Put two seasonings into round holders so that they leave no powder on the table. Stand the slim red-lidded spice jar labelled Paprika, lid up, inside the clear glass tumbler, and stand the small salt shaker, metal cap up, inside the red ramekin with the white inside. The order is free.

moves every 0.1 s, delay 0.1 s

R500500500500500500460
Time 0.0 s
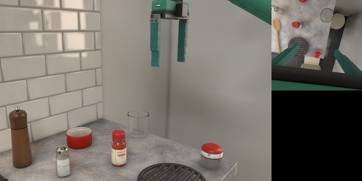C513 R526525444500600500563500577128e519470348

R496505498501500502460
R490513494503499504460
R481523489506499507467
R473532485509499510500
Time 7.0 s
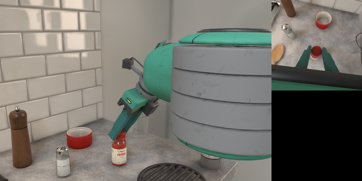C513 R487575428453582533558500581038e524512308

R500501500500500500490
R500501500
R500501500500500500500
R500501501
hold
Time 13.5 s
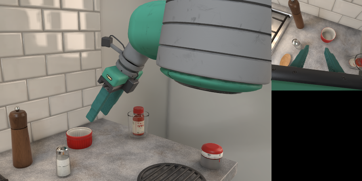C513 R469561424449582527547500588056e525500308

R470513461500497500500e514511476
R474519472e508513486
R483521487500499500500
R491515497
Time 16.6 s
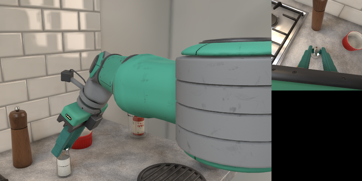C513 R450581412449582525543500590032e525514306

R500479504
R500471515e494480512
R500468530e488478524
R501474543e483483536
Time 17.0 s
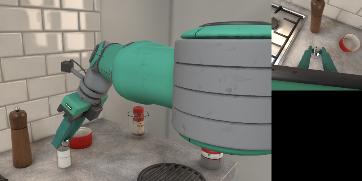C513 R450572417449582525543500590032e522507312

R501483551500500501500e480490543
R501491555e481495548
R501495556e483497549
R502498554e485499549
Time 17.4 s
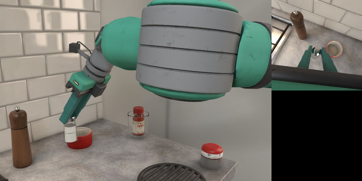C513 R450565439448582525543500590032e513504332

R502499551e488501546
R501500540e492501537
R501500527
R500499513
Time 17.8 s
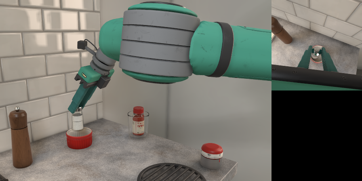C513 R450565459448582525543500590032e509504348

hold
hold
hold
hold
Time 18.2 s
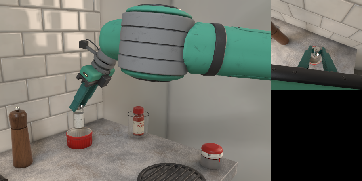C513 R450565461448582525543500590032e509505349

hold
hold
R500499499
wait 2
R500500500
hold
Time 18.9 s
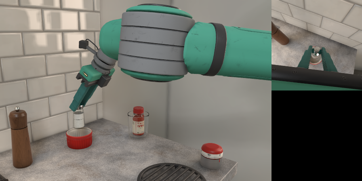C513 R450565461448582525543500590032e509504348

R500505500
R500515500
R500524500
R501527499e499514500
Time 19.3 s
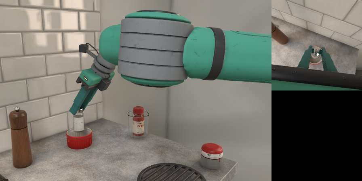C513 R450571461448582525543500590032e509509348

R500524499e499510500
R501517500
R500510500
R501503500
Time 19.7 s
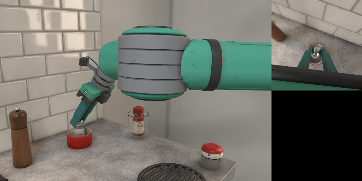C513 R450579460448582525543500590032e509512348

hold
hold
R499501499
R499501499500500499524
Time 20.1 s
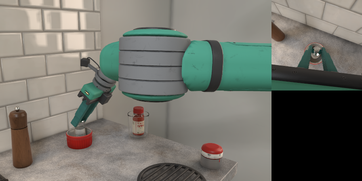C513 R450579461448582525543500590032e509512349

hold
hold
R500500500
R501494500
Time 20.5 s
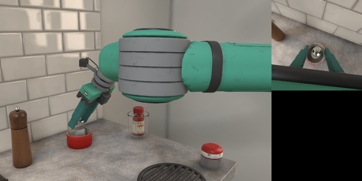C513 R450580460449582525544500590056e509513348

R504485499
R507472496e502482495
R510460493e503474492
R515455494e504472491
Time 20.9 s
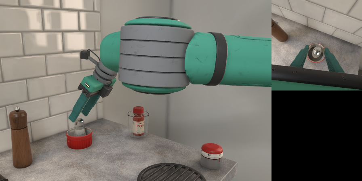C513 R453568458448582525543500590056e510506346

R520456493e505472490
R519463492
R515473493
R509485496
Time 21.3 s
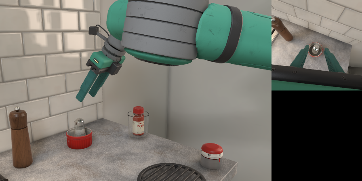C513 R460552455448582525544500590056e512496342

R504493498
R500499499
hold
hold
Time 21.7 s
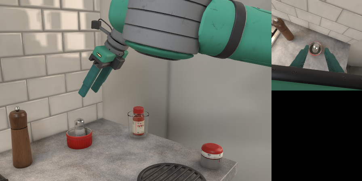C513 R461551455449582525544500590056e512495341

hold
hold
hold
hold
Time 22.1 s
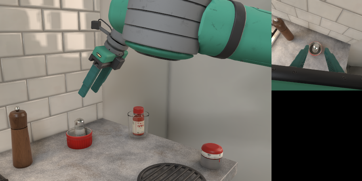C513 R461551455449582525544500590056e512495341

hold
hold
hold
hold
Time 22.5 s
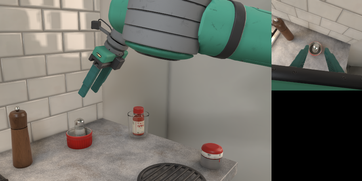C513 R461551455449582525544500590056e512495341

done
